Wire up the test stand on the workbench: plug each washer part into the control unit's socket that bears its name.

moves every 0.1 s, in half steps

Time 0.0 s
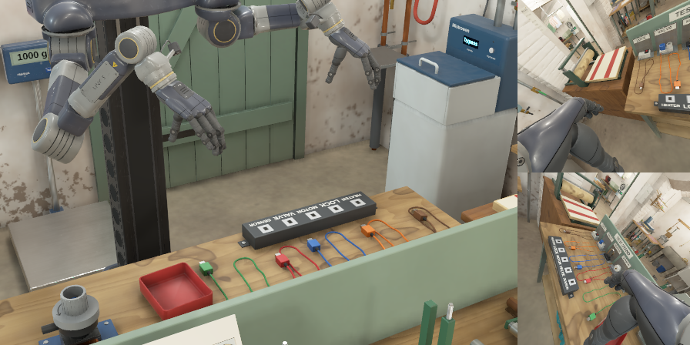C528 R465658582503600501591498459096t515488623i521606624m504606625r487607622l472604602e386663597 L558658670500600498406500535096t515512623i521394624m504394625r487393622l472396602e538635754

R497500500 L497498500
Lm500502500
Li498500500m500519499r500511501l500502501
Li496500500m500544485r500542494l502524507
Li495500500m501554462r502563467l506554496
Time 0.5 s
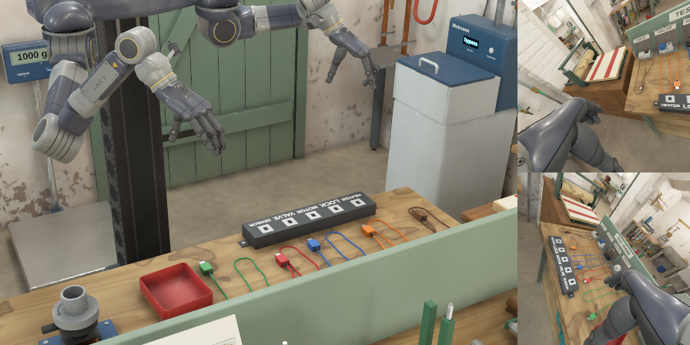C528 R465658582503600501591498459096t515488623i521606624m504606625r487607622l472604602e386663597 L558658670499600498406500535085t515512623i518395624m504430616r487426619l473413608e538635754

Lm502539457r503549448l507560467
Li498500500m501516471l504536455
Lm501503489l501509467
Lm501501494l500499486
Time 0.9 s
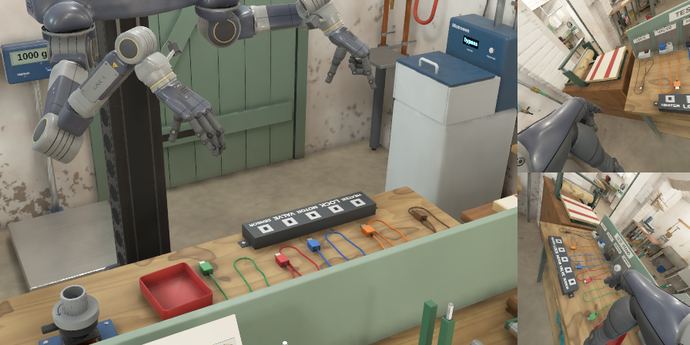C528 R465658582503600501591498459096t515488623i521606624m504606625r487607622l472604602e386663597 L558658670499600498406500535072t515512623i515395624m506456579r490461571l478462564e538635754

Lm500500495r500499495l501500495
Rm500498500 Ll501499497
Ri498500500m500481499r500489501l500498501 Lr500500498
Ri496500500m500456485r500458494l502476507 Lr500500499
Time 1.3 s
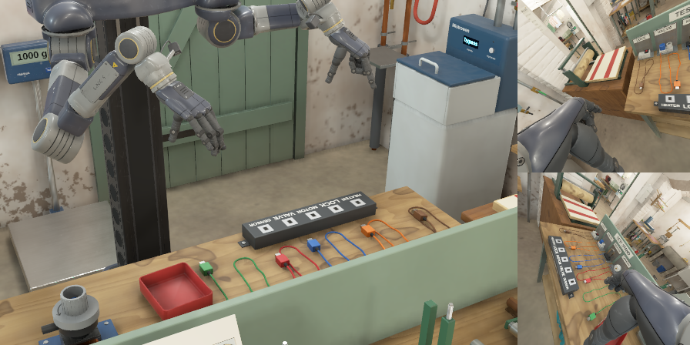C528 R465658582503600501591498459096t515488623i520606624m504592625r487598623l472602604e386663597 L558658670499600498406500535072t515512623i515394624m506456574r490460567l479461560e538635754

Ri495500500m502446462r502437467l506446496
Rm502461457r503452448l507440467
Ri498500500m502484471l504464455
Rl501491467
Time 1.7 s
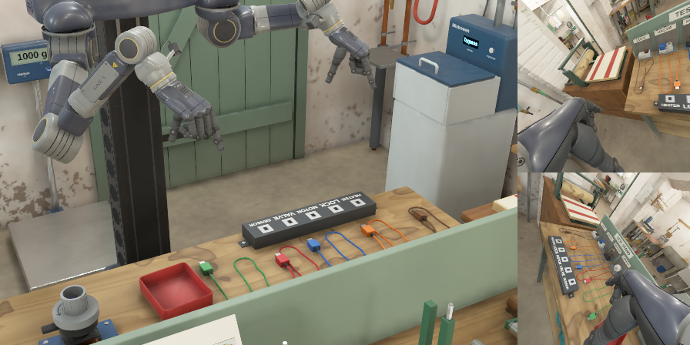C528 R465658582503600501591498459071t515488623i516604624m506544581r490540574l479537575e386663597 L558658670499600498406500535072t515512623i515394624m506456574r490460566l479461560e538635754

Rm500499494l500501488
Rt500501500i500499500m500500495r500500495l501501494 Lt500499500i500501500
R496498502501498498500t500509501i500491501 L496500499499506502500t500491502i500509502
R495500504503494500500t500514501i500488501 L492500497499514504500t500487501i500512501
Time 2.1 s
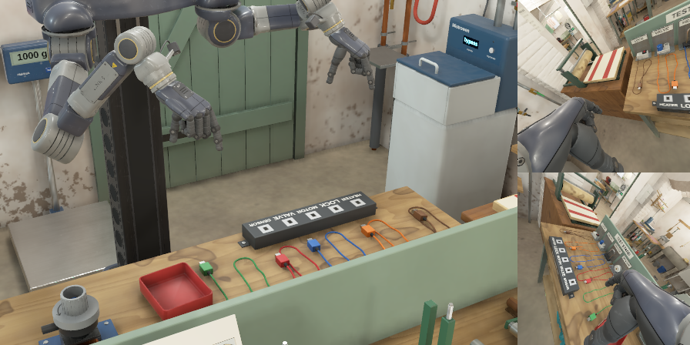C528 R465658582503600502592498460062t515494624i515599625m506543574r490540566l479539560e386663597 L558658669498600498408499538063t515507624i515401625m506456574r490460566l479461560e538636754

R492504504506490502500t500515501i500485501 L486504492500524507500t500486501i500515501
R489508505507488500500t500513500i500486500 L478506486500532507500t500489500i500512500
R489510505508486499500t500513500i500487500 L473508483499534509500t500489500i500512500
R488508506508486499500t500513500i500488500 L470510480497534510500t500488500i500512500
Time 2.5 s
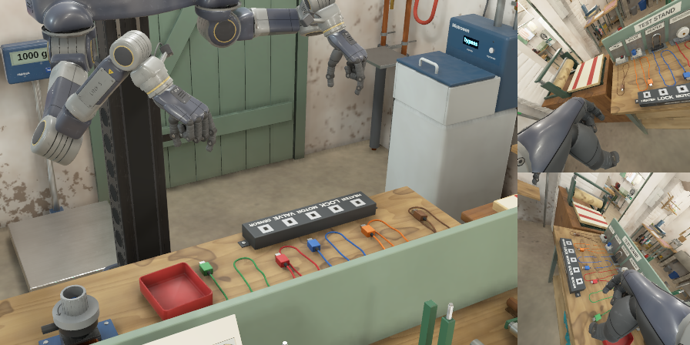C528 R463660583503600508595500469036t515512624i515581625m506543574r490540566l479539560e385665598 L553660666491600499419494559039t515491625i515418625m506456574r490460566l479461560e538640754

R487510508509486501500t500506500i500494500 L470510480497534510500t500489500i500510500e501516491
R487510508509486501500t501520497i502480497m500500498r500501498l500501498 L470510480500534510500t500492500i500505500
R487510508510486500500t500502500i500498500m500500501r500501500l500501500 L470510480500534510500t500497499i500506499
R486510505508486499500t499500500i500499500m500500501l500500501 L471510479497534510500t501481496i502522495m500500498r500499498l500500498
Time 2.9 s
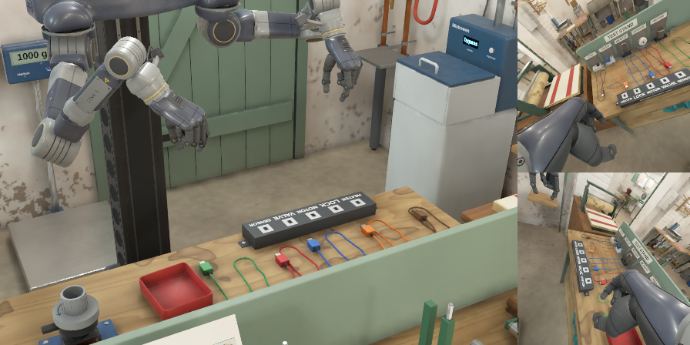C528 R461662585501599514598502478015t516525623i516567624m506543573r490540565l479540558e384667599 L547662662484599501436489576025t515482624i515426625m506457574r490460566l479461560e539644752

R486510505507486500500t499494501i498507501r500500501 L471510479497534510500t500497499i500504499m501500500r500499500l499500500
R487510508509486501500 L470510480499536509500t500503501i499493501m500500501r500500501l500500501
R488510506509486501500 L471508482500534510500
R488510506507486500500i500501500e490498497 L471510479499534512500e507510473
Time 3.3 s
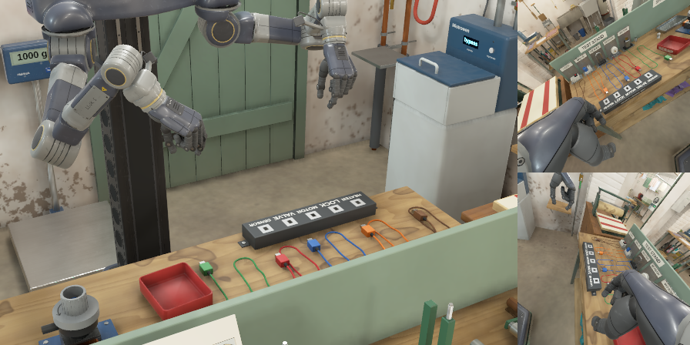C528 R458665586499598520599504489024t515519624i515574625m506543574r490540566l479539560e384668599 L541665657477597506459485590022t515479624i515427625m506457574r490460566l479461560e540649747

R487510508507486500500e485494497 L471510479497534510500
R487510508510486500500e487494498 L470510480499534509500
R488510506510486500500e491496499 L470510480500534510500
R488512506507486500500e491496499 L469510478500534510500
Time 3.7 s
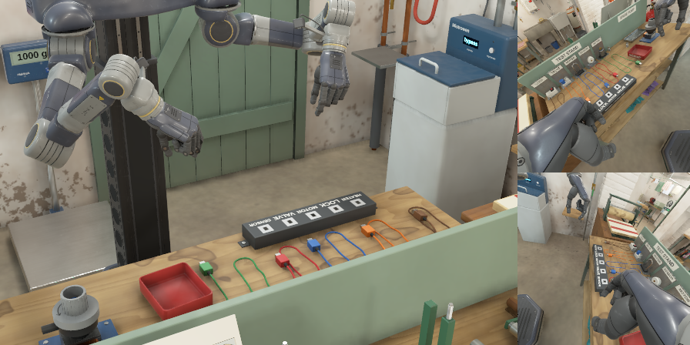C528 R456667588495596527600504502025t515519624i515574625m506543574r490540566l479539560e381667599 L534667652471595513489484598024t515480625i515426625m506457574r490460566l479461560e541651741

R488510506507486500500e490494497 L469510478499534509500
R487510508509486501500e492494497 L470510480497534510500
R487510508509486501500e494496498 L470510480499534512500
R490510507509486501500e494494498 L470510480500534510500
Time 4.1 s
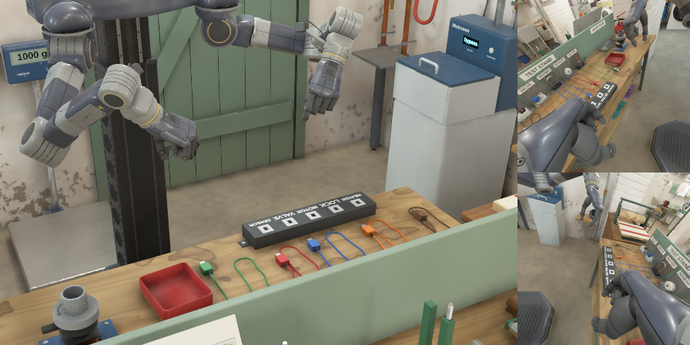C528 R453670590491594533599505513025t515519624i515574625m506543574r490540566l479539560e379666598 L527670647468593520517485597024t515480625i515426625m506457574r490460566l479461560e542654732

R488510506510488500500e494494498 L471510479499534509500
R487510508508486499500e494496498 L469510478497534510500
R489510509507486500500e497494498 L468510479499534512500
R490510507509486501500e500492497 L470510480500534510500
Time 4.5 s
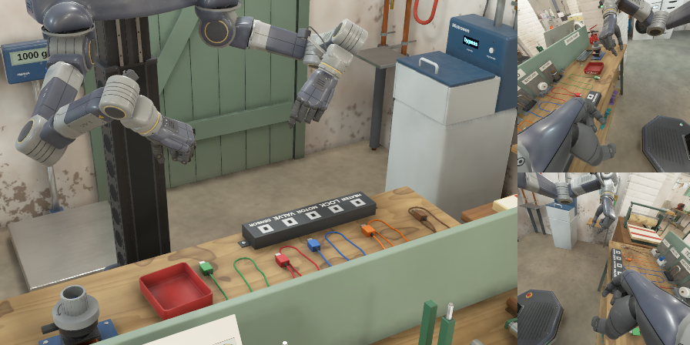C528 R451672591488592537597504522025t515519624i515574625m506543574r490540566l479539560e377665598 L521672643467590527540488591024t515480625i515426625m506457574r490460566l479461560e543655722

R488510506509486501500e500492497 L470510480499534509500
R487510508507486500500e500494497 L468510479499534509500
R489510509508486499500e500494497 L468510479499534509500
R489510509510486500500e500492497 L470510480499534512500
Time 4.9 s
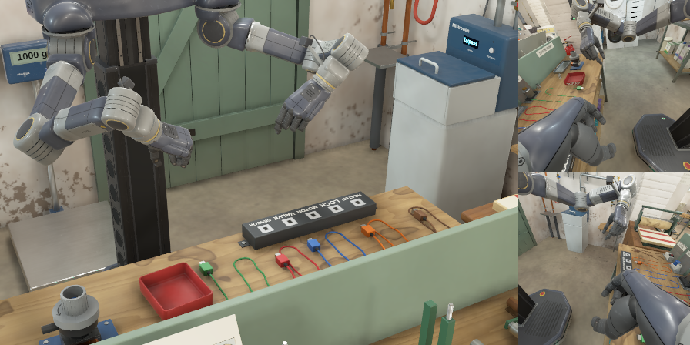C528 R449675593483589542594502534025t515519624i515574625m506543574r490540566l479539560e376664597 L514675638469588536566493575024t515480625i515426625m506457574r490460566l479461560e541656710

R490508507509486501500e502490497 L473510483499534512500
R492508504507486500500e508490496 L478508486499534509500e489490447
R495506504507488500500e508488496 L483504490499530509500e493478458
R496502505506490502500 L489502495500526507500e496472468
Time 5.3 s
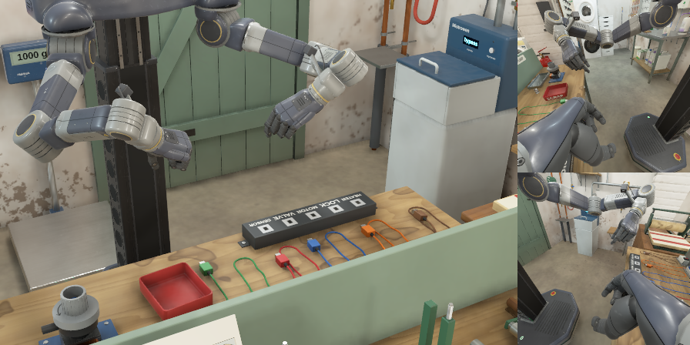C528 R447676593478586546590500543025t515519624i515574625m506543574r490540566l479539560e377661596 L510676635472586543583499556024t515480625i515426625m506457574r490460566l479461560e539654700

R498500506504494501500e506490495 L494500498499516504500e496480478
L497498500499506502500
hold
R499500502
hold
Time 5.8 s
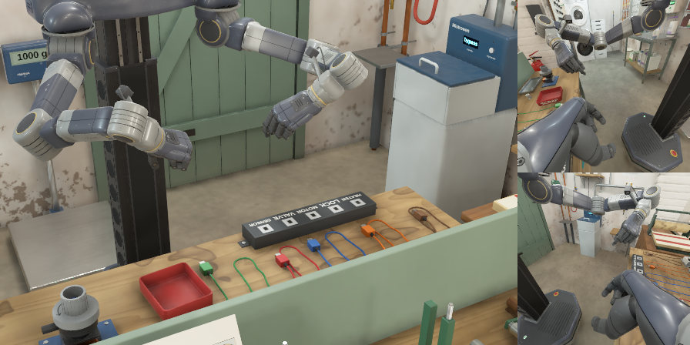C528 R447677594477586546589500545025t515519624i515574625m506543574r490540566l479539560e377660596 L510677635473586544585500552024t515480625i515426625m506457574r490460566l479461560e539651697

hold
hold
R498498503 L498498503
hold
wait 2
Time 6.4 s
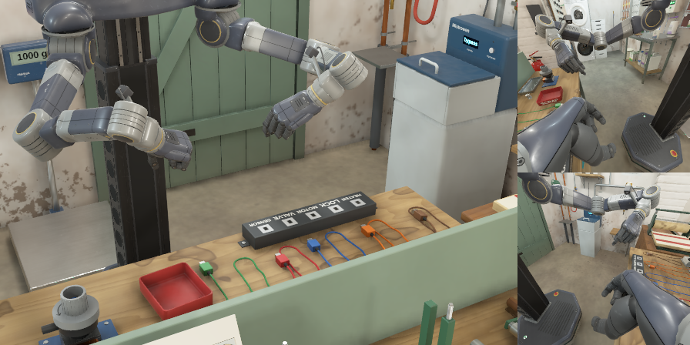C528 R447677594477586546589500545025t515519624i515574625m506543574r490540566l479539560e377661596 L510676635473586544585500552024t515480625i515426625m506457574r490460566l479461560e539651698

B502501500
B508505499
B517510497
B526515496
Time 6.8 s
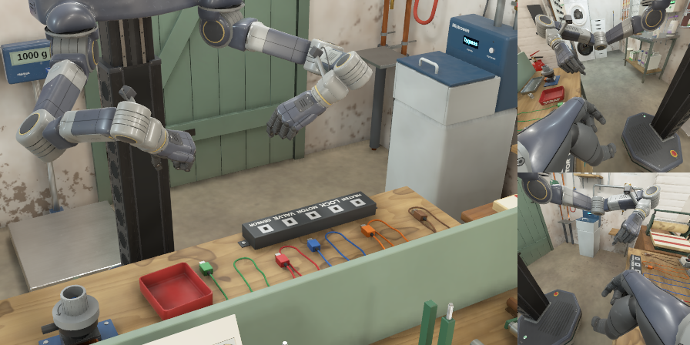C528 R450676591478586546590499544025t515519624i515574625m506543574r490540566l479539560e381660594 L513676632473586544586500552024t515480625i515426625m506457574r490460566l479461560e543651695

B533519495
B539523494
B543525493
B547527492
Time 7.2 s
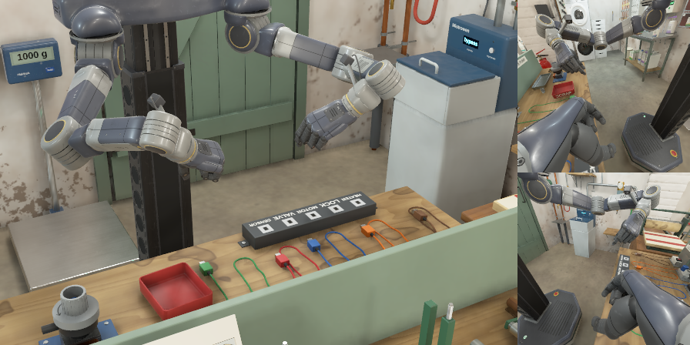C528 R465677582478586547590500543025t515519624i515574625m506543574r490540566l479539560e396660586 L529677621474586545587500550024t515480625i515426625m506457574r490460566l479461560e560651683

B550529492
B552530492
B551530492
B550529492
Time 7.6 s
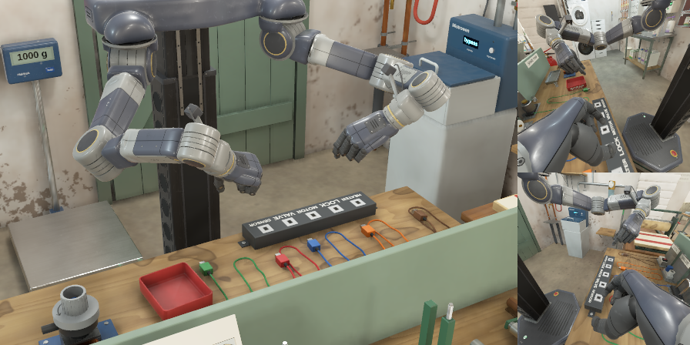C528 R487677566479585548591500540025t515519624i515574625m506543574r490540566l479539560e415660574 L552677604475586545588500548024t515480625i515426625m506457574r490460566l479461560e582651667

B547527492
B542525493
B537522494
B531518495
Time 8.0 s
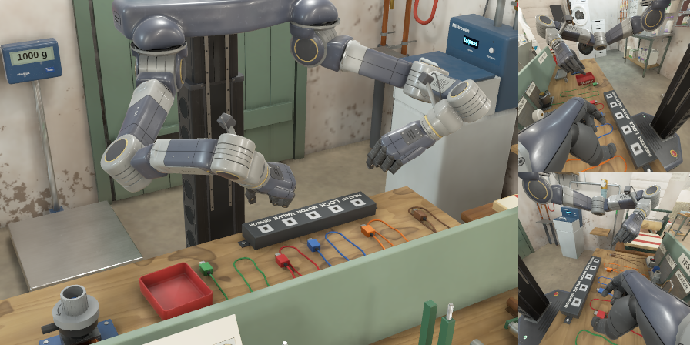C528 R503677555480585548592500538025t515519624i515574625m506543574r490540566l479539560e432661563 L569677591476586546589500546024t515480625i515426625m506457574r490460566l479461560e601651653

B523514496
B515509498
B507504499
hold
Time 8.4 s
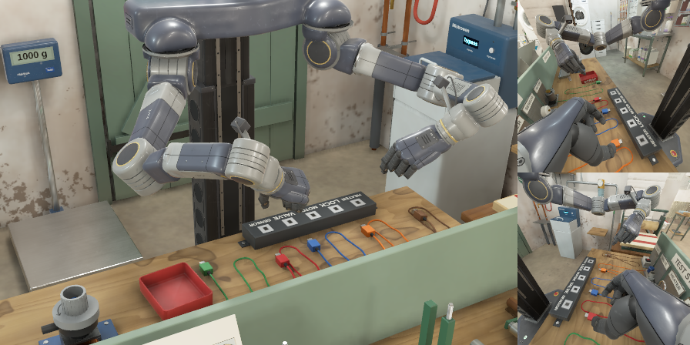C528 R508677551480585548593500538025t515519624i515574625m506543574r490540566l479539560e438661559 L574677587476586546589501545024t515480625i515426625m506457574r490460566l479461560e608651648

hold
hold
hold
hold
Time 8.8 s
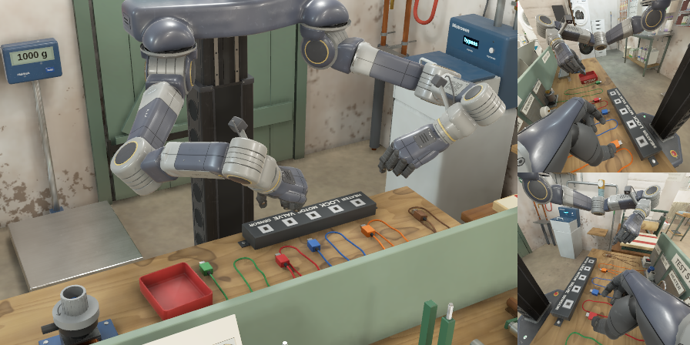C528 R507676551481586548593500538025t515519624i515574625m506543574r490540566l479539560e438661559 L573676588476586546589500545024t515480625i515426625m506457574r490460566l479461560e608651648

hold
hold
hold
R499506502e503506499 L499506502e498506496
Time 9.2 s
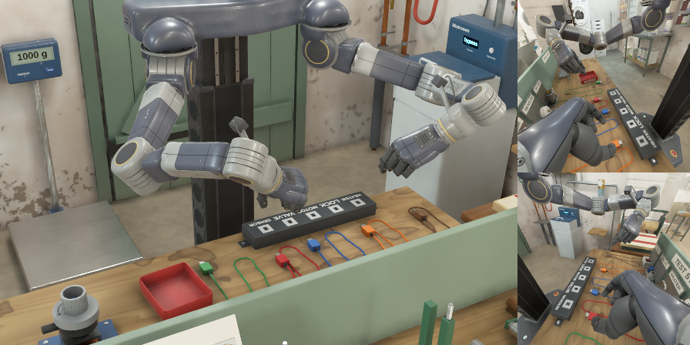C528 R507677551481586548593500538025t515519624i515574625m506543574r490540566l479539560e438660559 L573677588476586546589500545024t515480625i515426625m506457574r490460566l479461560e608651648

R499520502e503520499 L499520502e498520496
R499536502e503534499 L499536502e498536496
R499546502e503542499 L499546502e498544496
R499550502e503546502 L499550502e498546496
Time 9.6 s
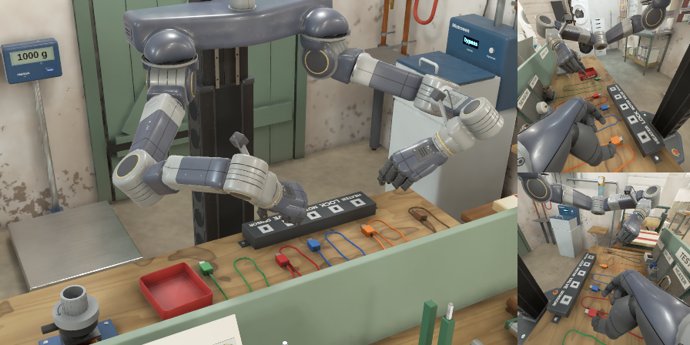C528 R507686551481586548593500538025t515519624i515574625m506543574r490540566l479539560e438667559 L573686587476586546589500545024t515480625i515426625m506457574r490460566l479461560e608659648

R499542502e504540500 L499542502e498540496
R498532503e504534498 L499532502e499534497
R498522503e503528495 L499520502e500528496
R499508502 L499508502
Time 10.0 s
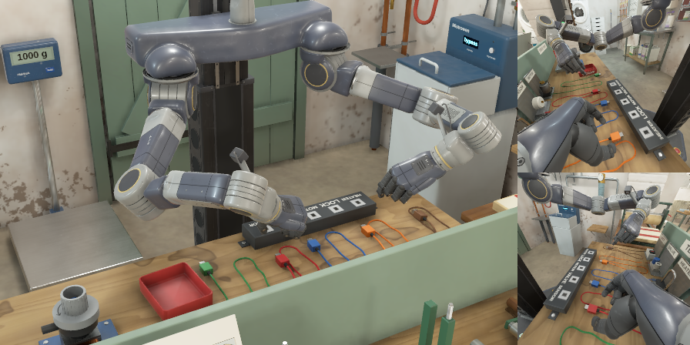C528 R507693551481585548593500538025t515519624i515574625m506543574r490540566l479539560e438676559 L573692587476586546589500545024t515480625i515426625m506457574r490460566l479461560e608667648

hold
L498498503
hold
hold
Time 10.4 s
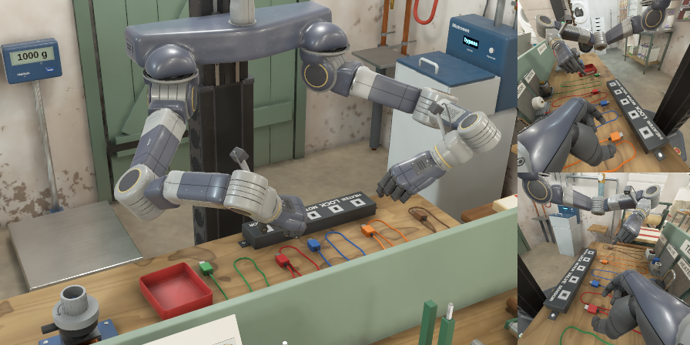C528 R507692551481586548593500538025t515519624i515574625m506543574r490540566l479539560e438676559 L573692588476586546589500545024t515480625i515426625m506457574r490460566l479461560e608667648

R500512507500498500500e497500501
R503526514e492502502
R506544520499496497500e491514506
R506558525499494497500e498528511
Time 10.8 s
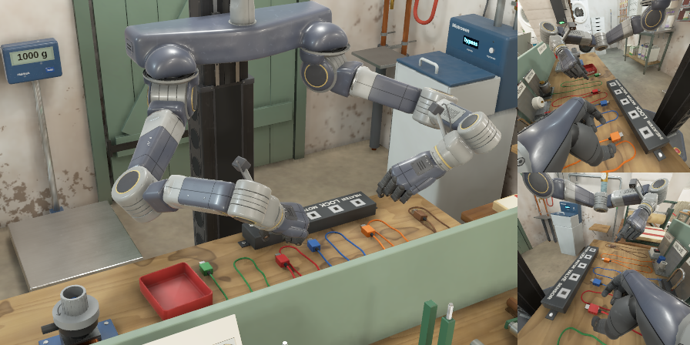C528 R508700554480586547591499540025t515519624i515574625m506543574r490540566l479539560e436677560 L573692588476586546589500545024t515480625i515426625m506457574r490460566l479461560e608667648

R505560522501494498500e502532513
R506552518499496497500
R503536511499496497500
R500520507
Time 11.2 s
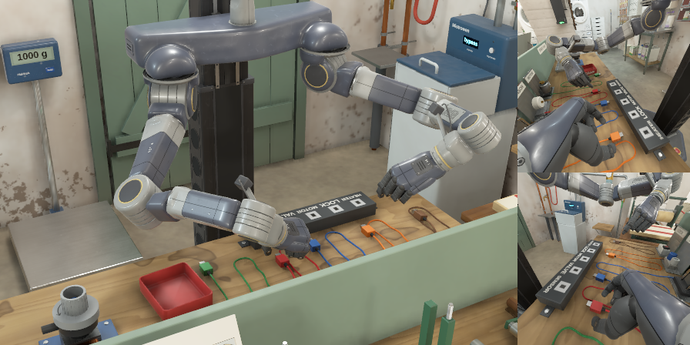C528 R509710557480586547590497544025t515519624i515574625m506543574r490540566l479539560e436684562 L573692587476586546589500545024t515480625i515426625m506457574r490460566l479461560e608667648

R500508504
R499502502
hold
hold
R502502504
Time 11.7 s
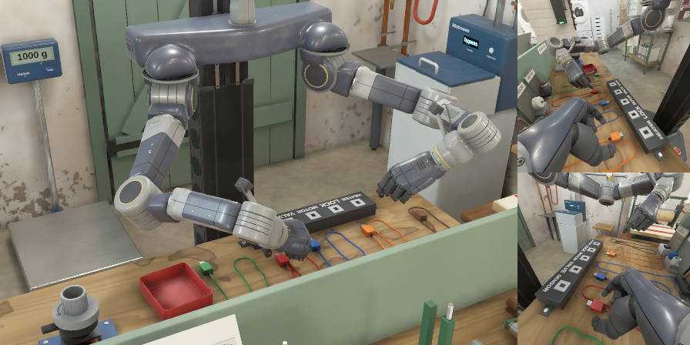C528 R510711557480586547590497544025t515519624i515574625m506543574r490540566l479539560e437684562 L573692587476586546589500545024t515480625i515426625m506457574r490460566l479461560e608667648

R505506508499498502500
R507510511501498503500
R507514511
R505522510
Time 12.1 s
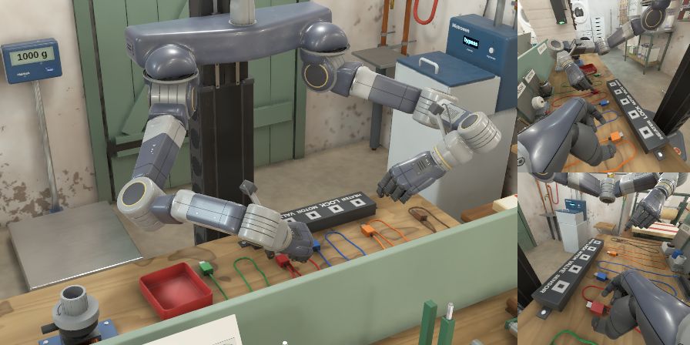C528 R511714559478585547590498544025t515519624i515574625m506543574r490540566l479539560e438685563 L573692588476586546589500545024t515480625i515426625m506457574r490460566l479461560e608667648

R501528510t500505500i500496500
R498528511
R498524508t500505500i500496500
R499516506t500504500i500496500
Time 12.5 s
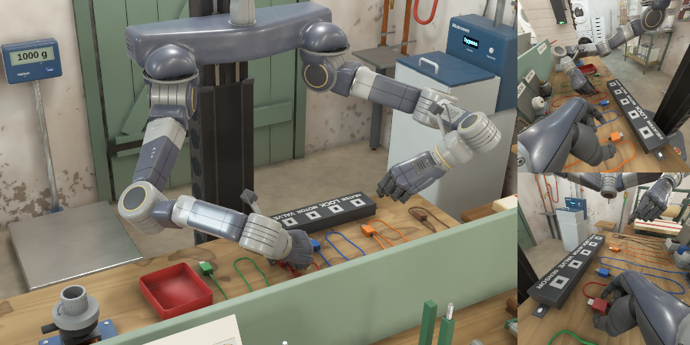C528 R511720561478585547590498544017t515525624i515570625m506543574r490540566l479539560e438689565 L573692588476586546589500545024t515480625i515426625m506457574r490460566l479461560e608667648

R498510503t500504500i500496500
Rt500504500i500496500
Rt500504500i500495500
Rt500505500i500495500
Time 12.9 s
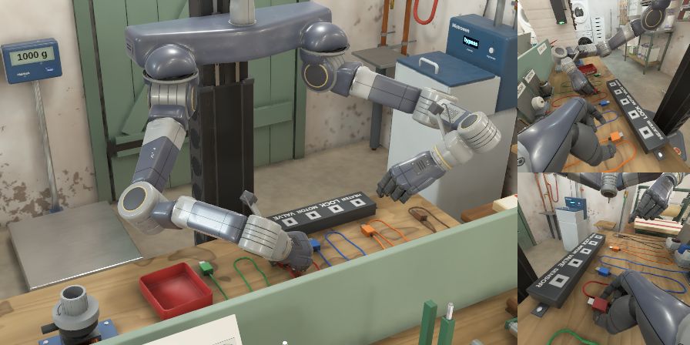C528 R511720561478585547590498544011t516528625i515565625m506543574r490540566l479539560e437689565 L573692588476586546589500545024t515480625i515426625m506457574r490460566l479461560e608667648

Rt499505500i500495500
Rt499502500i500497500
Rt500512497i502489497m500500499r500500499l500500499
Rt501523492i503478492m500500497r500500497l500500497
R498496503t502530488i505471487
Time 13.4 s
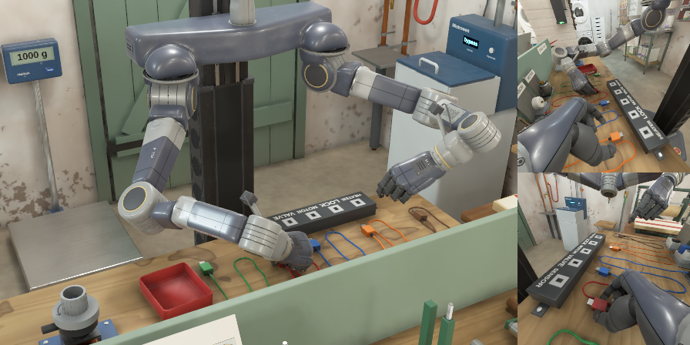C528 R511720561478585547590498544007t516531625i515562625m506543573r490540565l479539559e438689565 L573692588476586546589500545024t515480625i515426625m506457574r490460566l479461560e608667647

R498488503499498497500m500500497r500500497l501500497
R499476502496492488500t502525490i505475489m500500497r500500497e496488495
R499470502494486480500t501517494i503483494m500500497r500500497l501501498
R495468504491482476500t500513496i502486496m500500497r500500497l500500498
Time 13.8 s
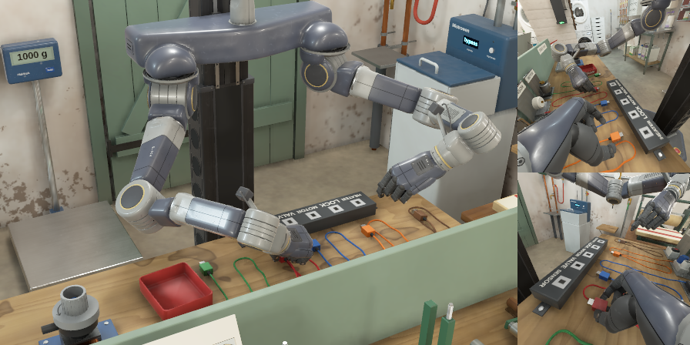C528 R511717561481588544587494548007t516531624i515562625m506544570r490540562l479539556e436688565 L573692587476586546589500545024t515480625i515426625m506457574r490460566l479461560e608667648

R495468504491480473500m500500497r500500497l500500498
R495468504490478470500t501514496m500500497l500500498
R495468504490478470500m500500497r499501498l500501498
R494470506492480471500
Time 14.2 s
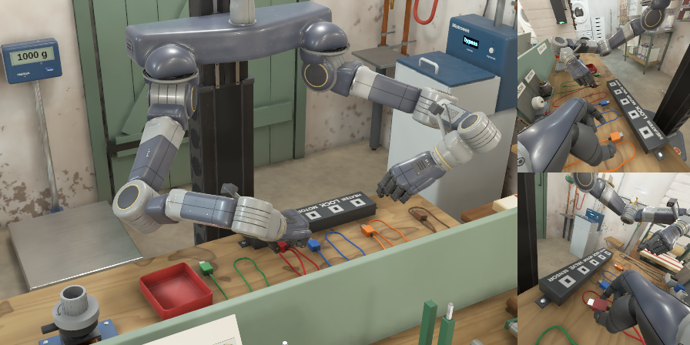C528 R511710561496594535574479564008t515531624i515562626m506544565r490540558l479540553e435688565 L573692588476586546589500545024t515480625i515426625m506457574r490460566l479461560e608667648

R494470506492480471500m500501498r500501498l500501499
R493470507489478472500
R494470510489478472500e494496499
R493472512492478471500m500501499r499502499l500501499e483484494
